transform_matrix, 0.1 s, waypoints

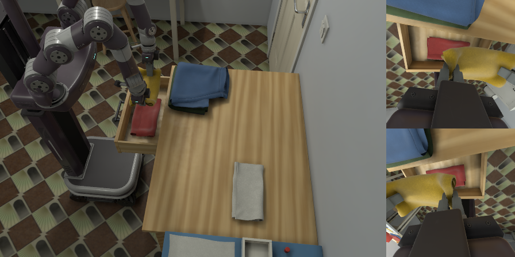R 367 -44 963, -1 26 -97, -1 -97 -26, 13. L 371 138 962, 0 -26 -97, 0 -97 26, 13. Base. Camera 697 -971 2140, -6 56 -83, 100 10 -1
right matrix: 1.000 -0.011 -0.012 0.367 -0.008 -0.965 0.262 -0.044 -0.015 -0.262 -0.965 0.963; gripper: 0.013
left matrix: 1.000 -0.003 0.001 0.371 -0.003 -0.965 -0.261 0.138 0.001 0.261 -0.965 0.962; gripper: 0.013
base: 0.000 0.000 0.000

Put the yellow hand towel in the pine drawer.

right matrix: 1.000 -0.013 -0.018 0.368 -0.008 -0.964 0.267 -0.046 -0.020 -0.267 -0.964 0.963; gripper: 0.007
left matrix: 1.000 -0.004 -0.002 0.372 -0.004 -0.966 -0.257 0.137 -0.001 0.257 -0.966 0.962; gripper: 0.007
base: -0.015 0.008 0.000
